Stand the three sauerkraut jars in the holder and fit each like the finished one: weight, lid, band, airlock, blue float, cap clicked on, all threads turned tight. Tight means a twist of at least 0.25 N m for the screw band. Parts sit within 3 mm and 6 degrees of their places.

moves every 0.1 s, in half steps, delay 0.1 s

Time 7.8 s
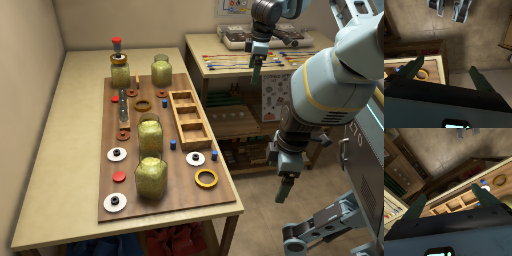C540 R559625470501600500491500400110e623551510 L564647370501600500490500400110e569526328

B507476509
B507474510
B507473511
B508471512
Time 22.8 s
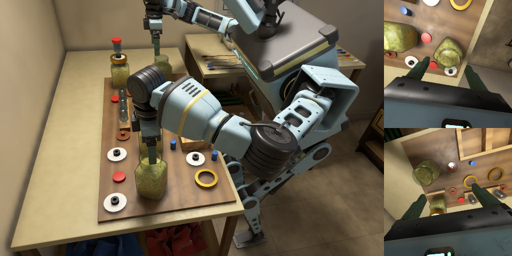C540 R468632528500600500522500402110e500611591 L478646389501600500521500402085e546605354

hold
hold
L500500500
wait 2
L497522501
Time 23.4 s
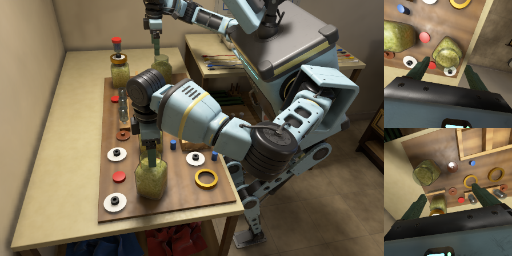C540 R468632528500600500522500402110e500611591 L479647390500600500521500402085e546606354

L497544501
L498548499
L500536500
L499520502
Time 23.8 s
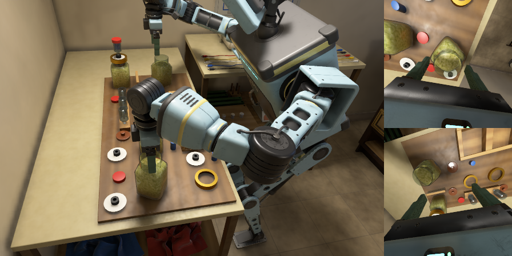C540 R468633528500600500522500402110e500611591 L478656390501600500521500402085e546610354

hold
hold
L500500500500500500467
hold
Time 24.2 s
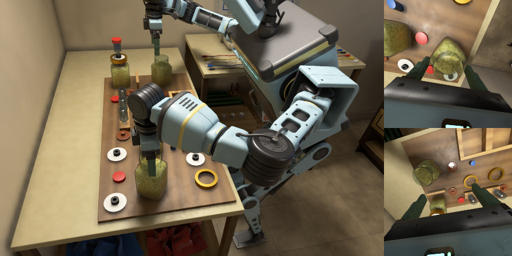C540 R468632528500600500522500402110e500611591 L478657390500600500521500402078e546610354

hold
hold
hold
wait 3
L500484500
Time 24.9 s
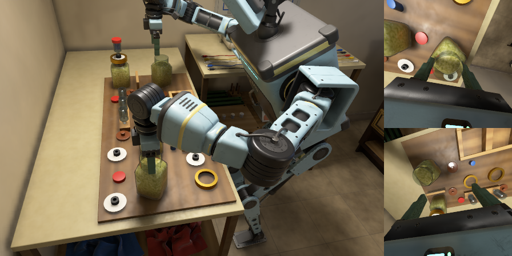C540 R468633528500600500522500402110e500611591 L478657390501600500521500402066e546610354

L500464500500498500500
L500432500500492500500
L503406505499488502500e499454510
L509398518501484503500
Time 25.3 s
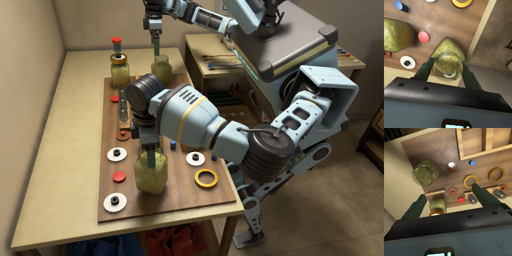C540 R468632528500600500522500402110e500611591 L479642390501600500527500404066e545605355

L517406533499484502500e500448513
L530428556499484502500e502448513
L541446574499484502500e499456515
L547464583500484500500e498468514
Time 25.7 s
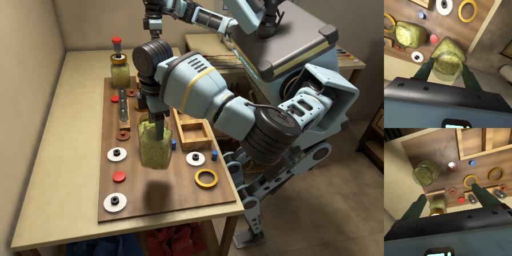C540 R468633528500600500522500402110e500611591 L486629403500600500539500408066e545595358

L549472589500484500500e490476518
L551482590500482500500e487480519
L549484589500482500500e486474525
L548488591500484500500e482472530
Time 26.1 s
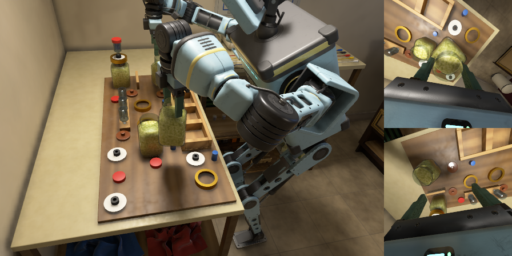C540 R468633528500600500522500402110e500611591 L497625423500600500551500414066e543589362

L548492591500484500500e478474535
L550500592500484500500e474476540
L547510587500484500500e476476541
L542528577502484501500e475488538
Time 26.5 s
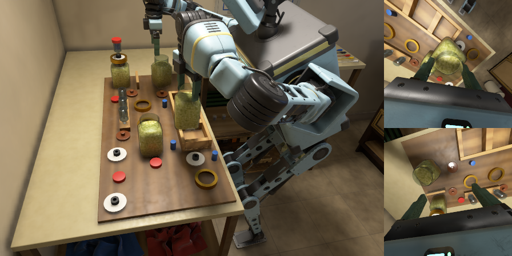C540 R468632528500600500522500402110e500611591 L506627441500600500560500420066e537584371

L533542559500486500500e476500530
L520546536500490500500e481508521
L508540515500494500500e488510511
L503532505e493512502
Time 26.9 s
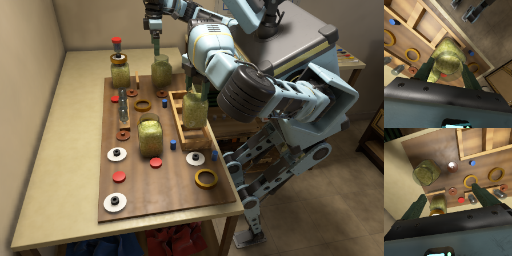C540 R468633528500600500522500402110e500611591 L511638449500600500567500426066e533585375

L500522500e497510497
L500512500
L500504500
L500500500
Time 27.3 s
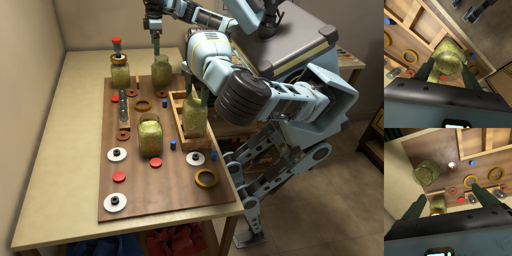C540 R468633528500600500522500402110e500611591 L511642450500600500567500425066e532587375

hold
hold
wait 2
L502504501
L504516501
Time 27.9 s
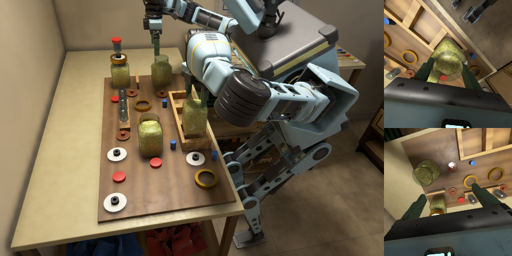C540 R468633528500600500522500402110e500611591 L511643450500600500567500425066e532588375

L504532501
L502540501
L500538500
L500530500
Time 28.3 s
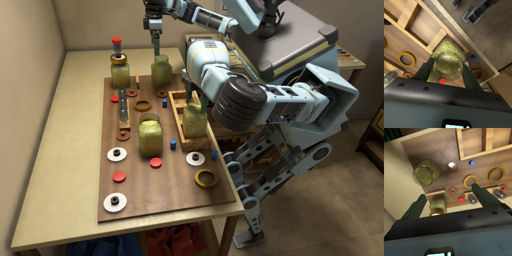C540 R468633528500600500522500402110e500611591 L512652450500600500567500425066e530593374

L502518501
L502506501e500498500
L500500500e502494501
hold
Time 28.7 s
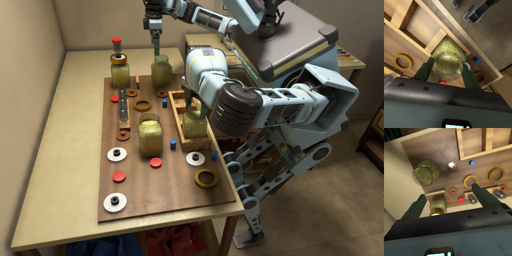C540 R468632528500600500522500402110e500611591 L512655450500600500567500425066e530594374

hold
hold
L500494500500500500500
hold
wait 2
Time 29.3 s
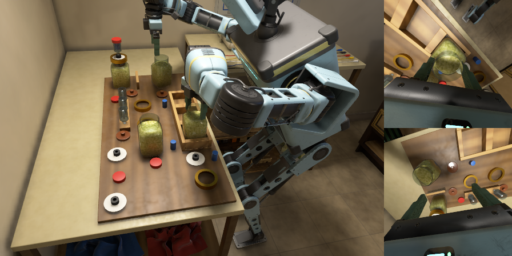C540 R468633528500600500522500402110e500611591 L512655450501600500567500425066e530594374

L500500500500500500515
hold
hold
hold
hold
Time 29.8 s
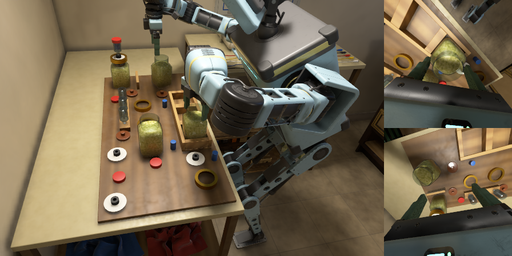C540 R468633528500600500522500402110e500611591 L512655450501600501567500425081e530594374

hold
L502482501499500502500
L498462499
L482450492
L461452485
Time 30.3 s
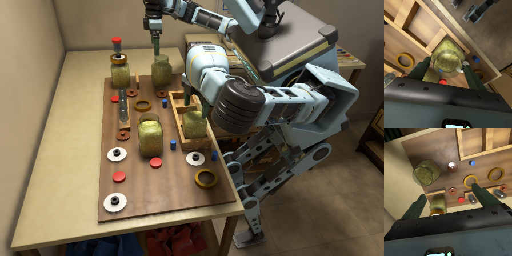C540 R469633528500600500522500402110e500611591 L510648449500600500567500425081e531591374

L435470474500498500500
L414494466500498500503e494508504
L407504463e492510506
L409504464e488512511
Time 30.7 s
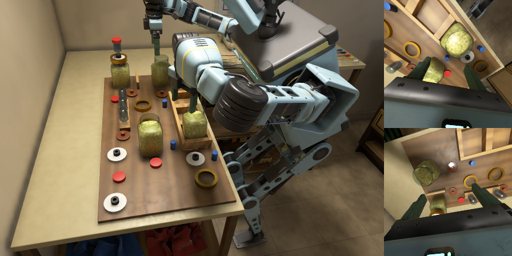C540 R468632528500600500522500402110e500611591 L493644442500600500567500426084e531592374

L412504465e484514516
L419504470e484514518
L436502477e486506518
L455502483
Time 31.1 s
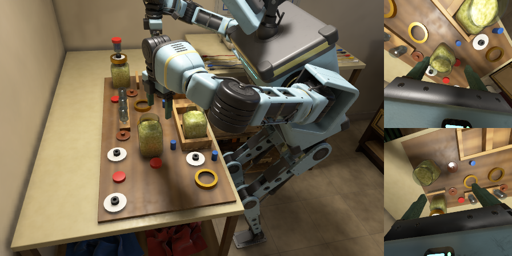C540 R468632528500600500522500402110e500611591 L477645436501600501567500426084e527595378

L478508491
L495512496
L500506500
hold
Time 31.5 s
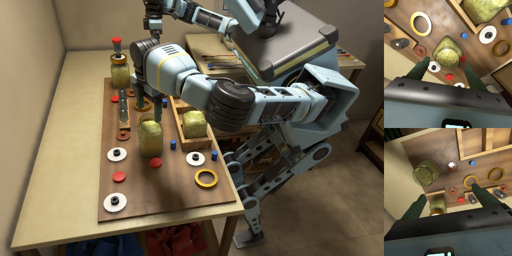C540 R468633528500600500522500402110e500611591 L473646434500600500567500426084e527596379

hold
hold
L500500500
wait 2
L500524500
L499546502
L498550499
